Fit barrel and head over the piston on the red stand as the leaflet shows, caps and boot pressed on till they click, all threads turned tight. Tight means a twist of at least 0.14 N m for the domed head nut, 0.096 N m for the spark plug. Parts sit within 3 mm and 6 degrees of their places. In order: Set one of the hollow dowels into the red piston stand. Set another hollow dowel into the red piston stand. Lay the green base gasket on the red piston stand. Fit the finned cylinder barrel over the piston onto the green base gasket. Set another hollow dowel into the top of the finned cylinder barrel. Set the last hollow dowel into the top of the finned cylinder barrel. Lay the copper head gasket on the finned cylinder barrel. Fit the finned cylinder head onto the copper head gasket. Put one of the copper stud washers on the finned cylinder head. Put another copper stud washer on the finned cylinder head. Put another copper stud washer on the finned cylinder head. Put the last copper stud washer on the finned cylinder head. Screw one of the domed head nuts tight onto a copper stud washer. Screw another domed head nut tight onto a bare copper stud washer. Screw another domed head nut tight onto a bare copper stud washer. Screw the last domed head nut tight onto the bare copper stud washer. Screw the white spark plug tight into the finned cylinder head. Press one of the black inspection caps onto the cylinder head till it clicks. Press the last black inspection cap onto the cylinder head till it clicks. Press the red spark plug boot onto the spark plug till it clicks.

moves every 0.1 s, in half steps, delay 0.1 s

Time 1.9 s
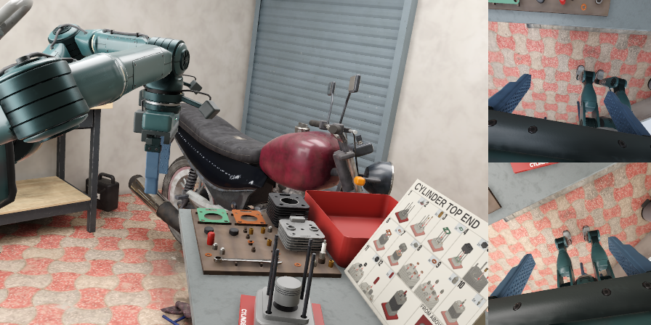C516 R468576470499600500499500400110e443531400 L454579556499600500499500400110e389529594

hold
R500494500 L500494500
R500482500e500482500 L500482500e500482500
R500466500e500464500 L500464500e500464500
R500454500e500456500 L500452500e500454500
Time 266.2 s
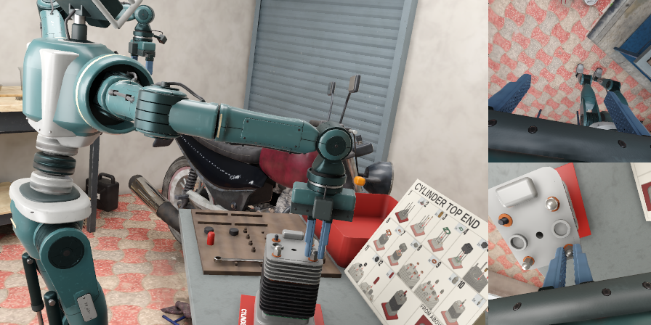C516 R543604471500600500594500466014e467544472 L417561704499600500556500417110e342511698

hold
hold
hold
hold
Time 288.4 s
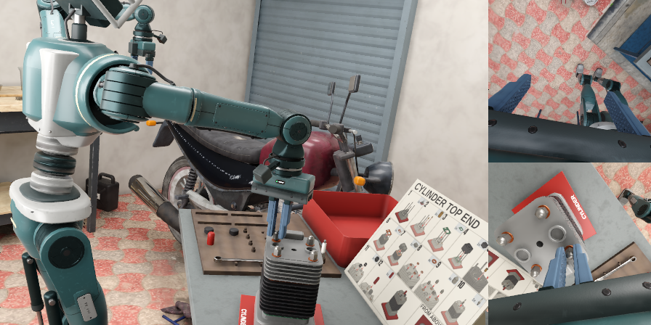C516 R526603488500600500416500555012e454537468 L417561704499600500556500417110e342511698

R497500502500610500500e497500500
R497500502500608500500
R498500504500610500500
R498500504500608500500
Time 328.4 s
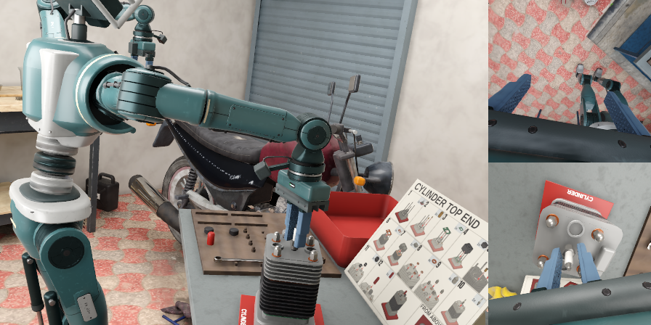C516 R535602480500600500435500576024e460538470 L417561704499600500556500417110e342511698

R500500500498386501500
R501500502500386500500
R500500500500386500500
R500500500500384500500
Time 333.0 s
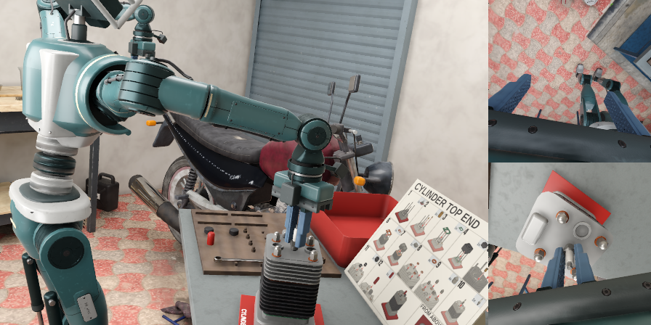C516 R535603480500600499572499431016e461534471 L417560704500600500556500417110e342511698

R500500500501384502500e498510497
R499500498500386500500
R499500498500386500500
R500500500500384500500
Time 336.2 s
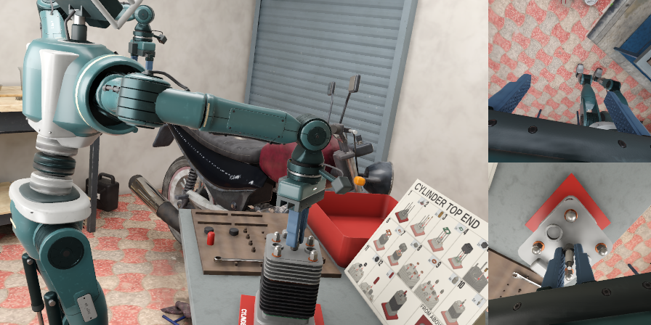C516 R535603480500600500430500429016e460539470 L417561704499600500556500417110e342511698

R500500500500616500500
R500500500500614500500
R499500498500614500500
R499500498500616500500e497500500
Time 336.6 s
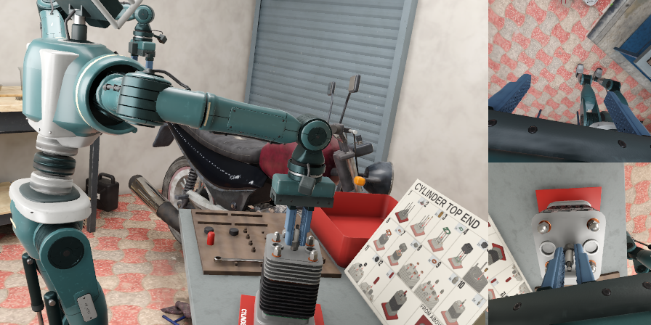C516 R535603480500600499400500507015e461538470 L417560704500600500556500417110e342511698

R497500500500616500500
R497500500500616500500
R497500500500616500500
R497500500500614500500e500498500
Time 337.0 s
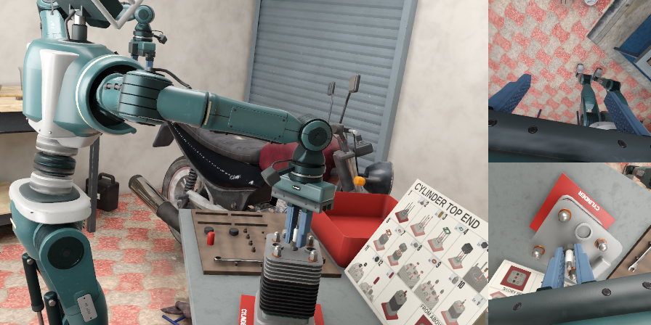C516 R535603480500600500441500581015e461538470 L417561704499600500556500417110e342511698

R497500500500614500500
R496500501500614500500
R496500501500616500500
R496500501500614500500e497498500
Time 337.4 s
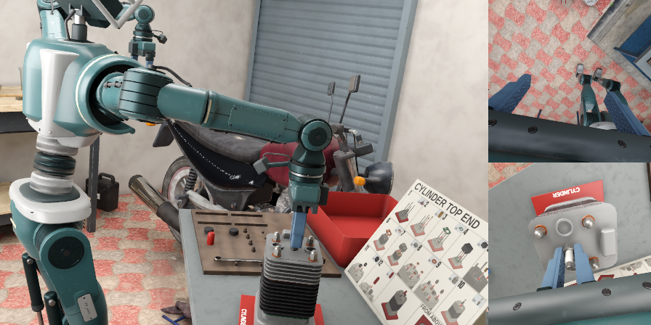C516 R535603480500600499524501597015e461537471 L417560704499600500556500417110e342511698

R497500502503614500500
R497500502503614500500
R497500502500616500500
R497500502500614500500e500498500
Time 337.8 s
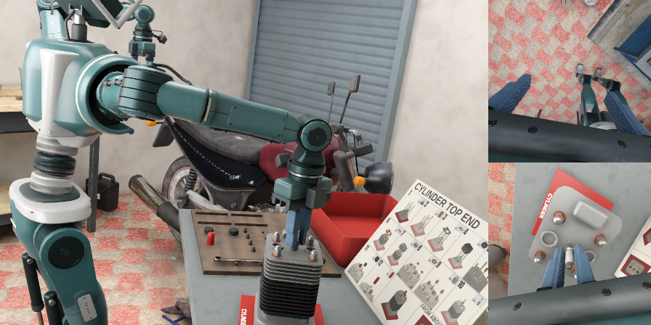C516 R535603480500600500589500545015e461535471 L417560704499600500556500417110e342511698

R497500502503614500500
R498500504503616500500
R498500504500616500500
R500500503500608500500e498496501
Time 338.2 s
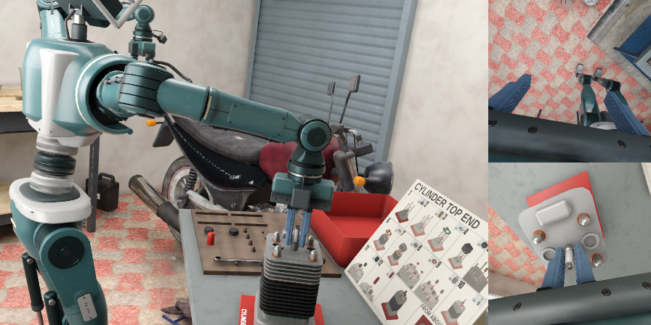C516 R535603480500600499592500460015e461534471 L417560704500600500556500417110e342511698

R500500503502566499500
hold
hold
R500500503501500502500
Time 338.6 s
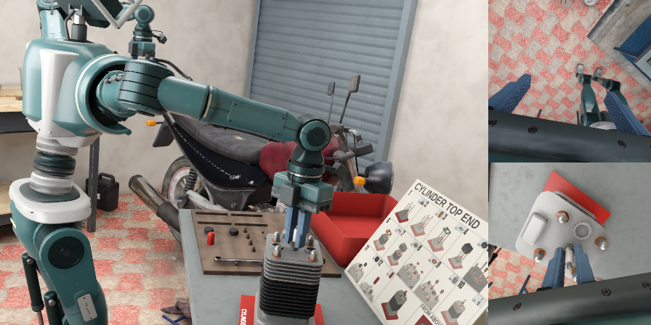C516 R535603480500600499569499428015e461534471 L417560704500600500556500417110e342511698

hold
hold
R500500503500450500510
R500500503500402500508
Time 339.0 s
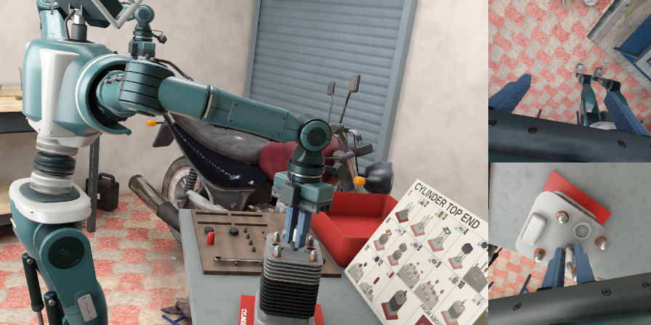C516 R535603480500600499572500430015e461534471 L417560704500600500556500417110e342511698

R500500500500386500500
R499500498500384500500e498510497
R500500500500384500500
R501500502500384500500
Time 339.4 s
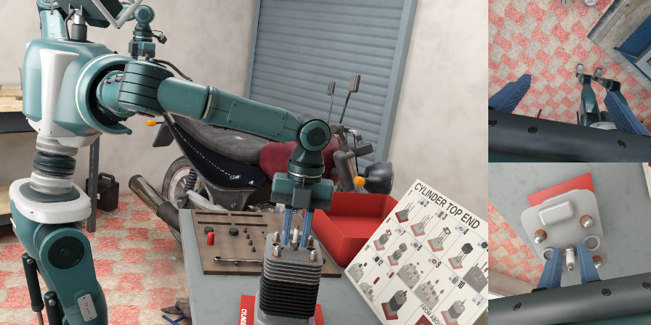C516 R535603480500600500600500498023e461535471 L417561704500600500556500417110e342511698

R500500500498384501500
R500500500498386501500e502508499
R500500500500386500500
R500500500500384500500
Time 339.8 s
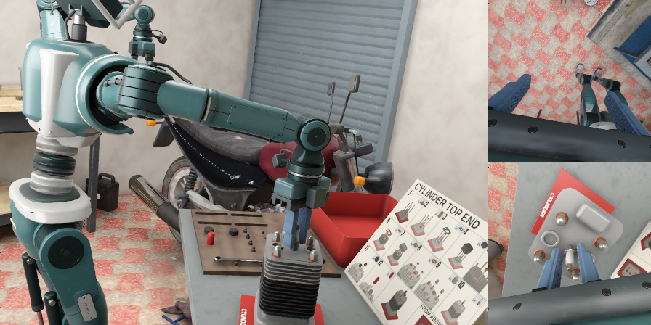C516 R535603480500600499566501575023e461537471 L417561704500600500556500417110e342511698

R499500498500384500500
R500500500500384500500e498512497
R500500500500386500500
R500500500498384501500
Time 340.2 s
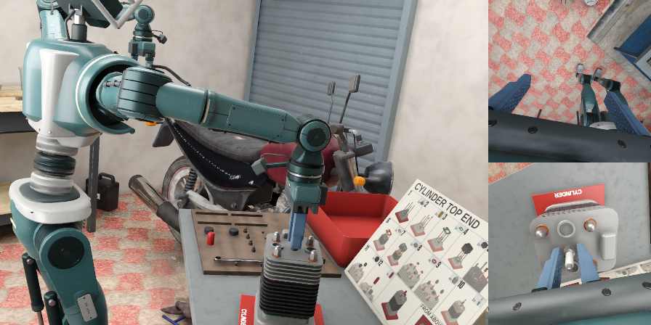C516 R535603480500600500474500596023e460538470 L417560704500600500556500417110e342511698

R500500500498384501500
R501500502500384500500
R500500500500384500500
R500500500500384500500e499508498
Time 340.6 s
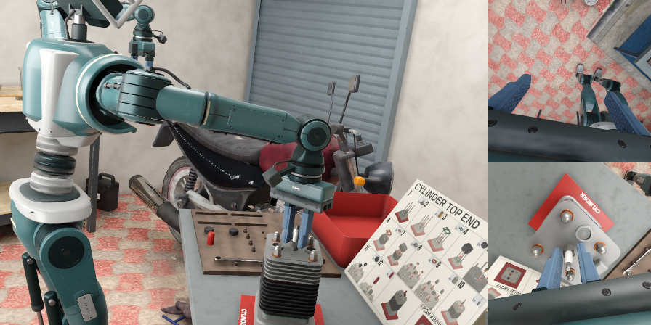C516 R535603480500600500409500542023e460538470 L417561704499600500556500417110e342511698

R500500500500384500500
R500500500500386500500
R500500500498386501500
R500500500498386501500
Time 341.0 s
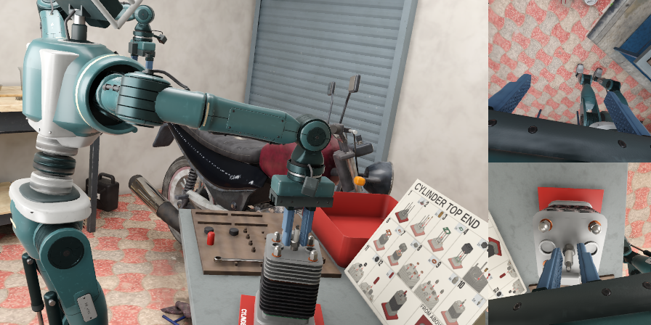C516 R535603480500600500405500467023e460539470 L417561704499600500556500417110e342511698

R500500500500384500500e499506498
R500500500500392500500
R500500500500432500500
R500500500500476500500
